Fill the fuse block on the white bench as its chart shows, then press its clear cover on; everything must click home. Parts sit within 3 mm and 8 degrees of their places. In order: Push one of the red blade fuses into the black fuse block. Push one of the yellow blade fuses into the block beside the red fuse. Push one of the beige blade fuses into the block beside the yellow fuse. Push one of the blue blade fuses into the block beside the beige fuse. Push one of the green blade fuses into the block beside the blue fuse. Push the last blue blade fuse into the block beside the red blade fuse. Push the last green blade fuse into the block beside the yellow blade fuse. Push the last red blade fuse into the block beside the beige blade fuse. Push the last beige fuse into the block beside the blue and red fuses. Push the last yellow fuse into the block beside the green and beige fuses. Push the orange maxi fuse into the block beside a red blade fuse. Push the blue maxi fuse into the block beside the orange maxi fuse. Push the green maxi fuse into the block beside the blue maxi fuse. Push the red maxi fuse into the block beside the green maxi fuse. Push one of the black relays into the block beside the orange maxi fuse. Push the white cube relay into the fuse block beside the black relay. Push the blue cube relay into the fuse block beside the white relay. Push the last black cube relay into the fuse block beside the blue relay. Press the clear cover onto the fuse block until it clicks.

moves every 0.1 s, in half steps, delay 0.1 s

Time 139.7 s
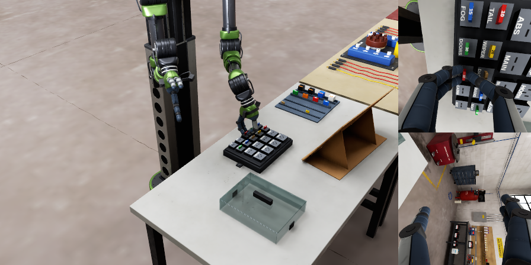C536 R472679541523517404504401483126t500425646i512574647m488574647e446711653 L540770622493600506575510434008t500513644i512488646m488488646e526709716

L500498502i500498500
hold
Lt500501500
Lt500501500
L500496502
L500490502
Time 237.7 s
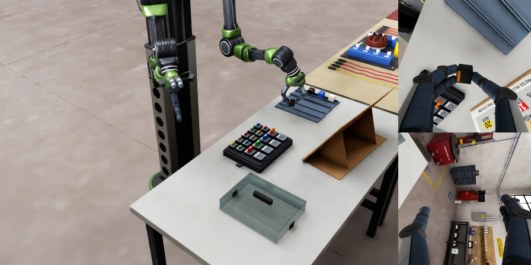C536 R472679541522517404504401483126t500425646i512574647m488574647e446711653 L595754655496600502597504477021t500519644i512481647m488480647e531711728

L450500374498544500500
L450498374498544500500
L449502376498544500500
L451508378498542500500
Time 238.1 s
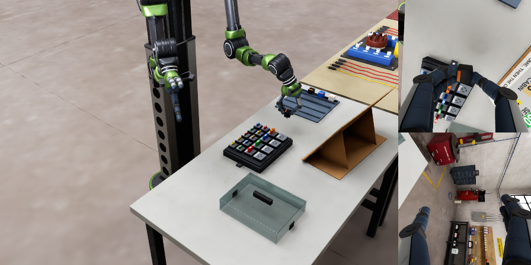C536 R472679541522517404504401483126t500425646i512574647m488574647e446711653 L587755633496600503588505452021t500519644i512481647m488480647e535709716

L455524393498540500500
L463536412498534500500t500476489m500521491
L477540446498522500500
L490534476
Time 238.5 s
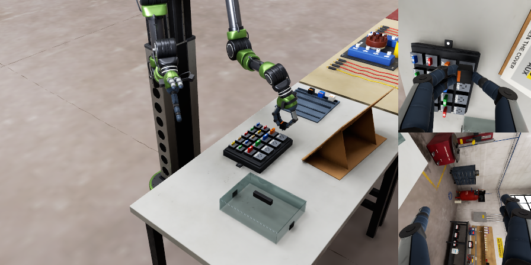C536 R472679541522517404504401483126t500425646i512574647m488574647e446711653 L580760616497600504576505435021t500519644i512481647m488480646e537706706

L499524496
L501514504
L501506504498500500500
hold
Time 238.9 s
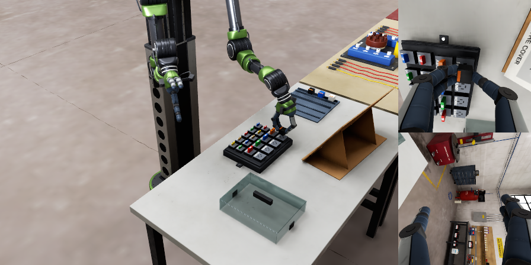C536 R472679541523517404504401483126t500425646i512574647m488574647e446711653 L580763615497600503575505434021t500519644i512481647m488480646e537706706

hold
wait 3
L501498504
hold
hold
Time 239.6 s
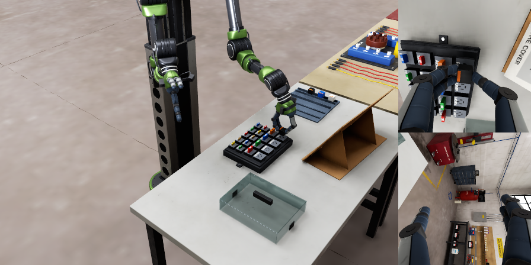C536 R472679541523517404504401483126t500425646i512574647m488574647e446711653 L580763616497600503575504434021t500519644i512481647m488480646e537706706

hold
L497502503500498502500
L497506503
L497508503500498502500
L499508502
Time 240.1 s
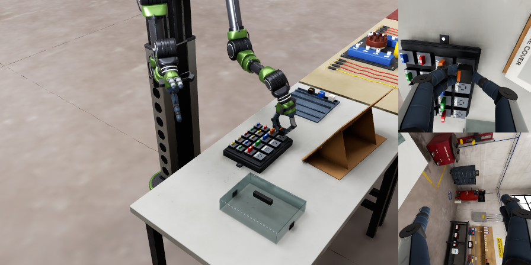C536 R472679541523517404504401483126t500425646i512574647m488574647e446711653 L580764616496600503576505435021t500519644i512481647m488480646e537706706

L499508502
L499510502
L499508502
hold
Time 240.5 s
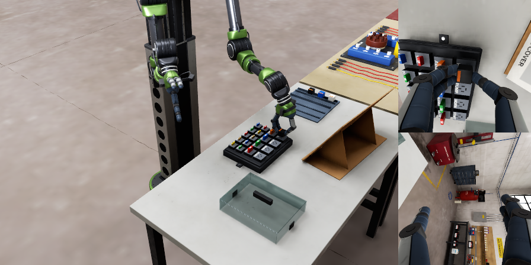C536 R472679541523517404504401483126t500425646i512574647m488574647e446711653 L580766616495600503576506435021t500519644i512481647m488480646e537706706

hold
L499512504
L499520504
L497530507
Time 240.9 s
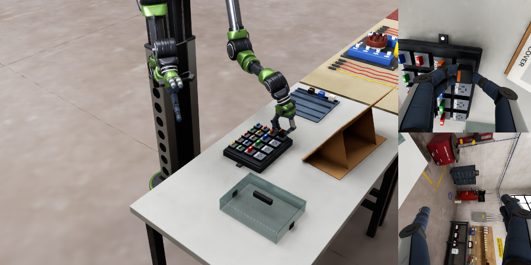C536 R472679541523517404504401483126t500425646i512574647m488574647e446711653 L580767616496600503576505435021t500519644i512481646m488480646e537705706

L496534509
L496532509t500477490
L496526509t500475489i500522492m500520493
hold
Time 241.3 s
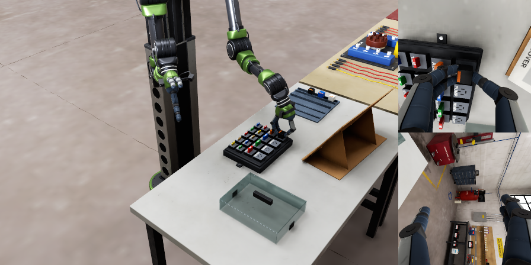C536 R472679541523517404504401483126t500425646i512574647m488574647e446711653 L580769616496600502576504435021t500519644i512481646m488481646e537705706

hold
L497514507500500500500t500481492i500516494m500515495
L499506506t500493498i500506499m500505499
L499502504t500501500i500499500m500499500
L499500504t500502500i500498500m500498500
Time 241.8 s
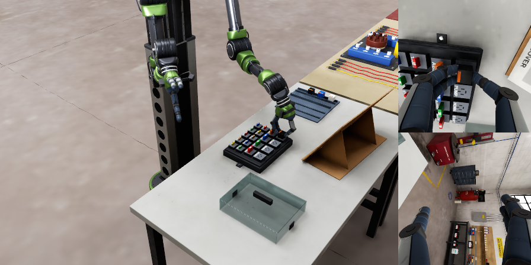C536 R472679541523517404504401483126t500425646i512574647m488574647e446711653 L580768616496600502576504435023t500520644i512481646m488480646e537706706

L499496504t500503500i500497500m500497500
L501490506t500503500i500496500m500496500
L509466512500494500500t500507500i500493500m500494500
L520444526500488500500t500506501
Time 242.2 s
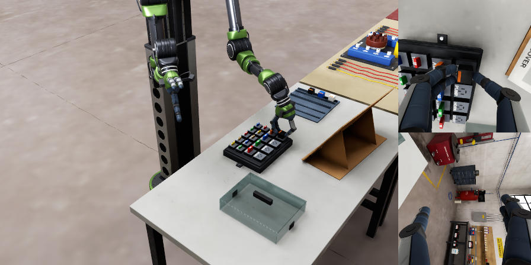C536 R472679541523517404504401483126t500425646i512574647m488574647e446711653 L580768616496600502576505435030t500524644i512477646m488476646e537706706

L543446552500474500500m500496500
L565462575500464500500
L581484592500456500500i500499500
L586492597500454500500t500501500
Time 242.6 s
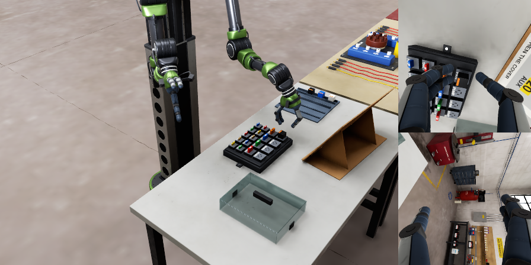C536 R472679541523517404504401483126t500425646i512574647m488574647e446711653 L588760625496600502585505448040t500529645i512472646m488472646e537707710

L586498599502454500500
L586498599502454500500
L586498599502452500500
L584500598501452498500
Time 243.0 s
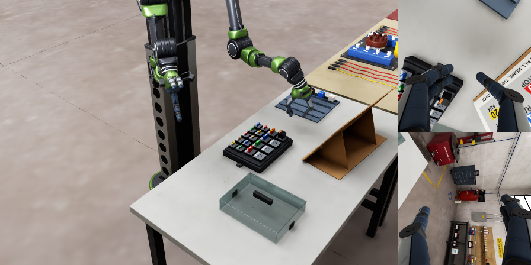C536 R472679541523517404504401483126t500425646i512574647m488574647e446711653 L605759644495600500597505477041t500530645i512471646m488471646e539708717

L585500600501452498500
L584500598501454498500
L586498599500454500500
L586498597500454500500
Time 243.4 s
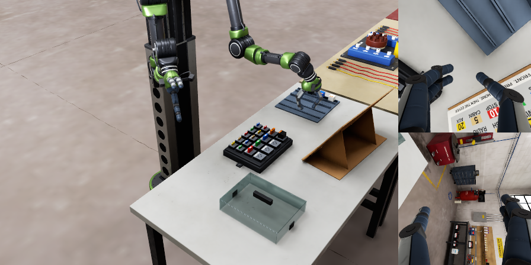C536 R472679541523517404504401483126t500425646i512574647m488574647e446711653 L619759660495600499600505505041t500530645i512471646m488471646e542708720

L586498597502454500500
L584500598502454500500
L585498600502454500500
L585498600502454500500
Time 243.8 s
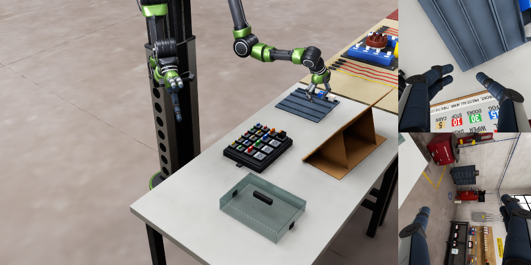C536 R472679541523517404504401483126t500425646i512574647m488574647e446711653 L634759677495600498595505532041t500530645i512471646m488471646e548707721

L585498600502452500500
L586500597501452498500
L586504597501454498500
L584512596502454500500
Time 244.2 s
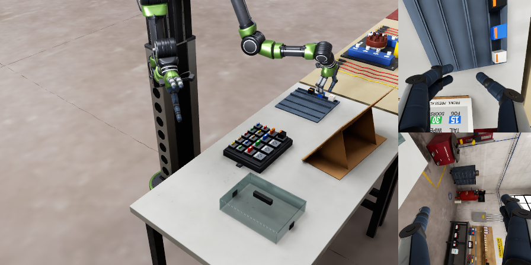C536 R472679541523517404504401483126t500425646i512574647m488574647e446711653 L649760694496600497582505557041t500530645i512471646m488471646e558704721

L571526584500458500500
L557540567500462500500
L534544541501476498500
L515536521501488498500
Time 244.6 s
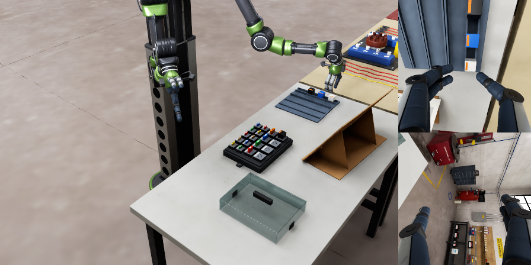C536 R472679541523517404504401483126t500425646i512574647m488574647e446711653 L660766706496600496567505574041t500530645i512471646m488471646e568700722

L501522506
L498512500
hold
L498502500
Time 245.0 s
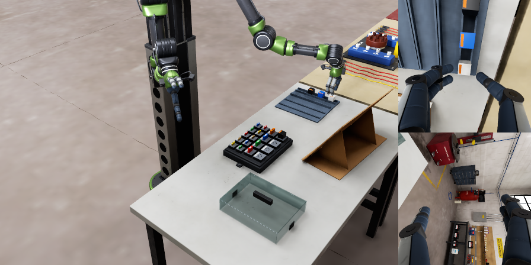C536 R472679541523517404504401483126t500425646i512574647m488574647e446711653 L661769707497600497566504575041t500530645i512471646m488471646e569699722

hold
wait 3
L496496499
hold
hold
